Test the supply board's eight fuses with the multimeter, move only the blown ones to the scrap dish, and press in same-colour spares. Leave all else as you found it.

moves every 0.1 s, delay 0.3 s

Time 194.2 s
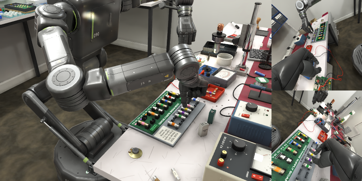C532 R541615416500600500558500582002t515534624i516560626m506543574r490540566l478539559e455580382 L551602506500600500499500600003t515466625i516441625m506456574r490460566l479461560e542556607

hold
R499501500
R499504500
R499508500
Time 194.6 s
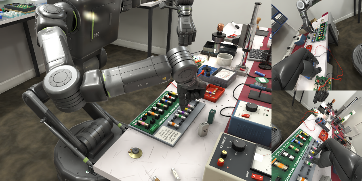C532 R541616415500600500558500582002t515534624i516560626m506543574r490540566l478539559e454580382 L551602506500600500499500600003t515466625i516441625m506456574r490460566l479461560e542556607

R500510500
R500511500e500502500
R499511500500499500500
R499508500
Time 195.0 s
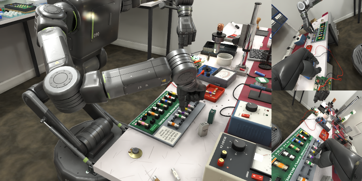C532 R541618415500600500558500582002t515534624i516560626m506543574r490540566l478539559e454581382 L551602506500600500499500600003t515466625i516441625m506456574r490460566l479461560e542556607

R499506500
L499499500
hold
hold
